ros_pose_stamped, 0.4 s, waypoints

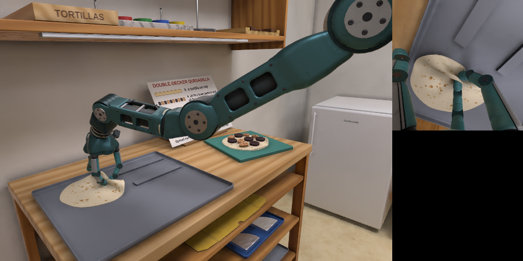R 679 150 20, 0 0 -100, -100 8 0, 67, tips 0 -105 142, 9 5 151, -9 5 152. Base. Camera 13 546 384, 59 -76 -28, -79 -61 -3
pose: {position: {x: 0.6791, y: 0.1502, z: 0.0197}, orientation: {x: -0.679, y: 0.734, z: 0.000, w: 0.001}}
gripper: {position: 0.0670}
thumb: {thumb_x: 0.0000, thumb_y: -0.1047, thumb_z: 0.1424}
index: {index_x: 0.0088, index_y: 0.0051, index_z: 0.1514}
middle: {middle_x: -0.0091, middle_y: 0.0053, middle_z: 0.1519}
base: {forward: 0.0000, left: 0.0000, turn_left: 0.000}

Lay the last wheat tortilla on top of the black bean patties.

pose: {position: {x: 0.6794, y: 0.1556, z: 0.0367}, orientation: {x: -0.676, y: 0.737, z: 0.000, w: 0.002}}
gripper: {position: 0.0520}
thumb: {thumb_x: 0.0000, thumb_y: -0.1030, thumb_z: 0.1436}
index: {index_x: 0.0009, index_y: 0.0007, index_z: 0.1468}
middle: {middle_x: -0.0006, middle_y: 0.0001, middle_z: 0.1470}
base: {forward: -0.0008, left: 0.0000, turn_left: 0.000}
